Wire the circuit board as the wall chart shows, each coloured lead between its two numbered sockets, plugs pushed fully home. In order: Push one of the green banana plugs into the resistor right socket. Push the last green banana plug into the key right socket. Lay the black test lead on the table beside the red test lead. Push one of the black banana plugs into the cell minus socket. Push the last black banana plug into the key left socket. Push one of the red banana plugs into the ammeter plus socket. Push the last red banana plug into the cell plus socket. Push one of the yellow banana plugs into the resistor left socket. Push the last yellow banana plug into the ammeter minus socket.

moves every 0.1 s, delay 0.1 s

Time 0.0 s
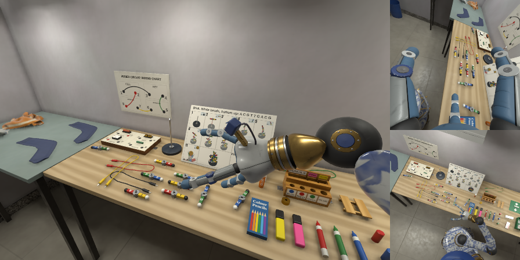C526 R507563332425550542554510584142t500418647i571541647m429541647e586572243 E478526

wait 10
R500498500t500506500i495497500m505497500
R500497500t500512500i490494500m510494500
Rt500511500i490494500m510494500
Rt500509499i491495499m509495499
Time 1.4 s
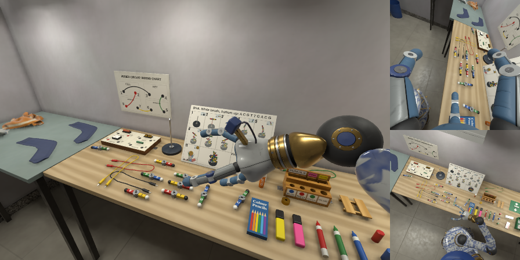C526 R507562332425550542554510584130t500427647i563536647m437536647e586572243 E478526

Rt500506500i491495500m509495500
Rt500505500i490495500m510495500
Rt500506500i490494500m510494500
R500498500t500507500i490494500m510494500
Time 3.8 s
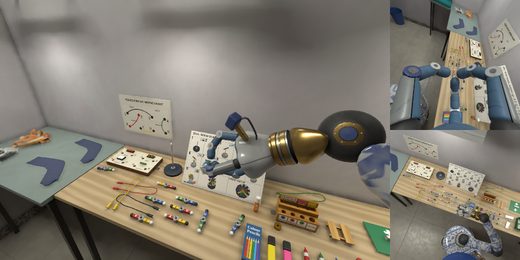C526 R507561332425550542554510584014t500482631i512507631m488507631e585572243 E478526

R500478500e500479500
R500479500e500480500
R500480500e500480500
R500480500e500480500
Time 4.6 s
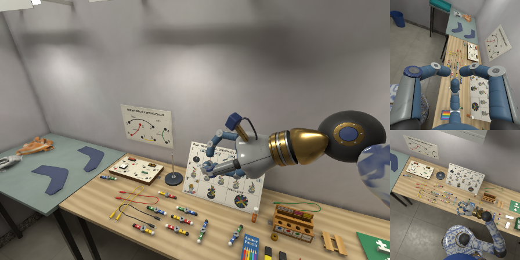C526 R507561332425550542554510584019t500482633i515509633m484509633e585572243 E478526

R500480500e500480500
R500480500e500480500
R500481500e500481500
R500483500e501481500
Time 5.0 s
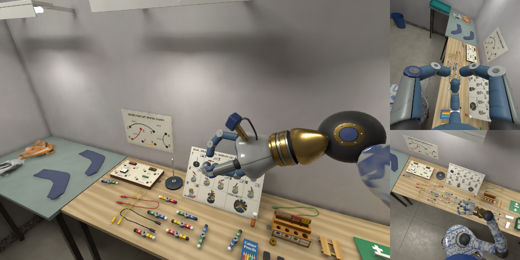C526 R507561332425550542554510584019t500482633i515509633m484509633e585572243 E478526

R500486500e502483499
R500490500e501488500
hold
hold
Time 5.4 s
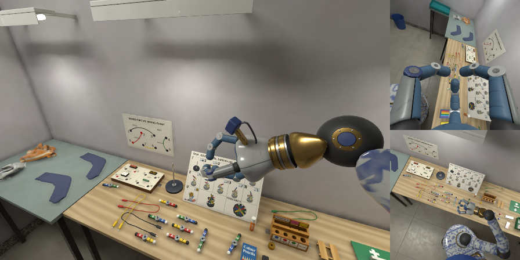C526 R507563332425550542554510584019t500482633i515509633m484509633e586572243 E478526

hold
hold
E501503
E506521
E515551
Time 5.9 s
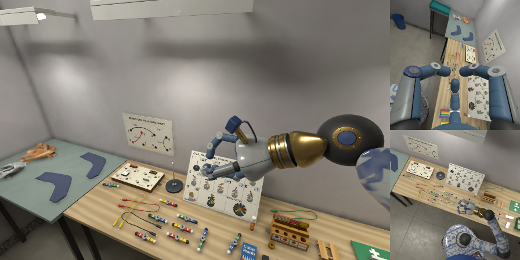C527 R507562332425550543554510583019t500482633i515509633m484509633e586571243 E478527

R500499501 E523579
E527593
E524583
E516555
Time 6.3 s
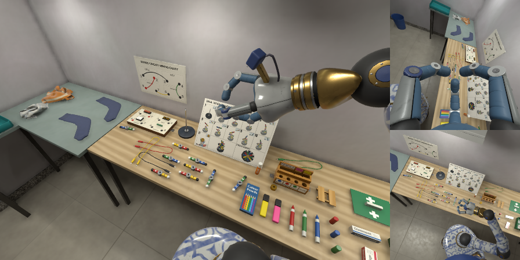C545 R517555334429550549562510578019t500482633i515509633m484509633e587564238 E484545

hold
hold
hold
hold
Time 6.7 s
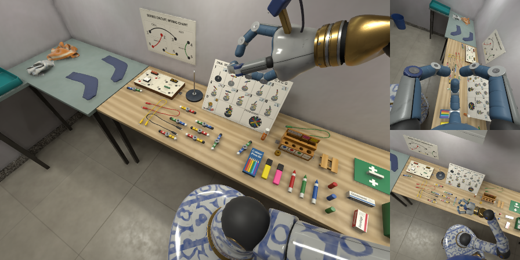C553 R521552335431550552565510575019t500482633i515509633m484509633e587562236 E486553

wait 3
B500497494
B500491483
R501500500 B499483471
B498477460
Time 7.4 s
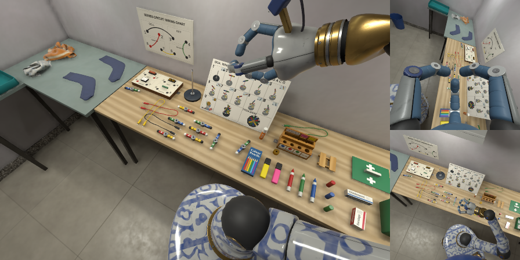C553 R521552335431550552565510575019t500482633i515509633m484509633e587561236 E486553

B498471449
B497467440
B496463434
B496460429
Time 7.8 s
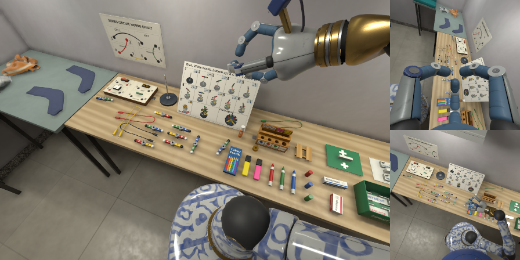C553 R521552335431550552565510575019t500482633i515509633m484509633e587562236 E486553

B496457424
B496456421
B495456422
B495458425
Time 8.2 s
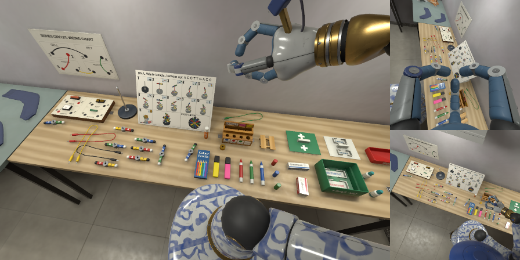C553 R521552335431550552565510575019t500482633i515509633m484509633e587562236 E486553

B496460428
B497464435
B497468442
B498473452
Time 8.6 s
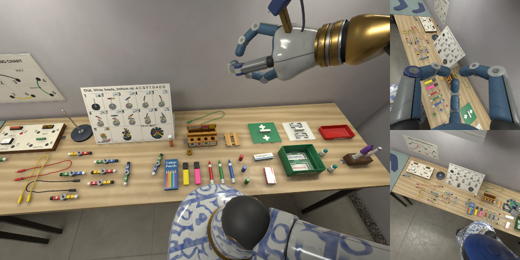C553 R521552335431550552565510575019t500482633i515509633m484509633e587562236 E486553

B499478461
B499485473
B499492486
hold
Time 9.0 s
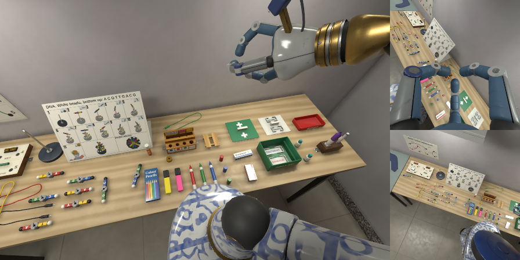C553 R521552335431550552565510575019t500482633i515509633m484509633e586562236 E486553

hold
hold
hold
hold
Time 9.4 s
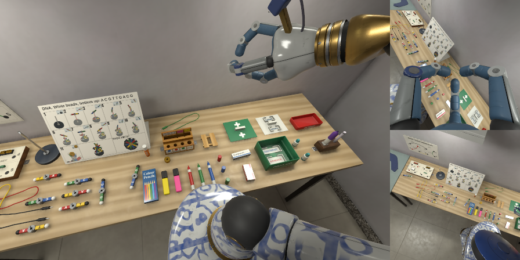C553 R521552335431550552565510575019t500482633i515509633m484509633e587562236 E486553

R497497504
R493497508499500499500
R489513515496500498500
R484532521494500496500
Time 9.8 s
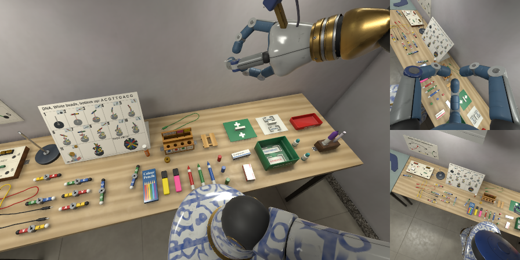C553 R519552337432552552565511575019t500482633i515509633m484509633e586560238 E486553

R481544526492500492500e490480521
R479549528490501488500e482471528
R477550528488502483500e468463532
R476550528488504480500e455458535
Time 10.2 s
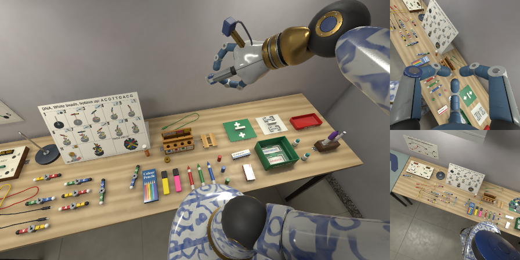C553 R510575350443570542568511573019t500482633i515509633m484509633e577546251 E486553

R476550528489505478500e444460536
R477550528491506477500e436464537
R476551529495506479500
R477551528498506483500
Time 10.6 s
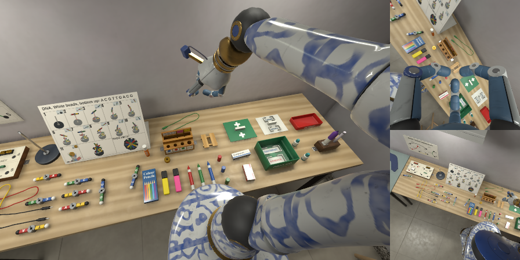C553 R502594360468588534574501567019t500482633i515509633m484509633e559534263 E486553

R478552527499505488500
R478551527500504495500
R479551528499503501500
R481550528496501506500
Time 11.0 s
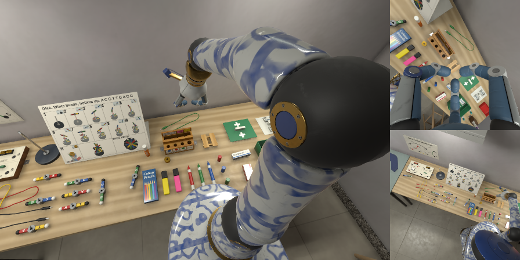C553 R493616372483593533578492562019t500482633i516509633m484509633e529528277 E486553

R482552530492501510500
R482552531487500512500
R481553531482499512500
R480553531480498511500
